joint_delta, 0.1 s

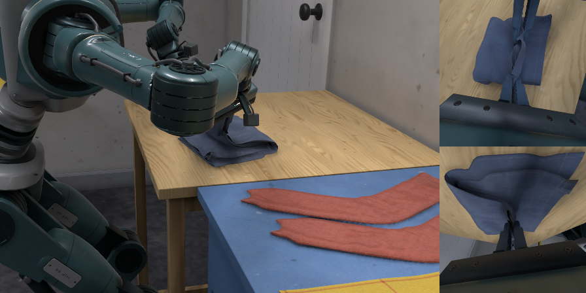R joints 77 69 -82 130 -78 58 -60, 346 -135 847, 2 59 -81, -90 -34 -27, 8. L joints 91 27 -98 135 -125 62 32, 327 -40 844, 31 -50 -81, -95 -16 -26, 6. Torso joints 268. Base. Camera 13 -1221 1212, 28 90 -34, 96 -29 2

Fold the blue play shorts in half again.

R489521496524481478503497 L494488491514466519524497 B500500500
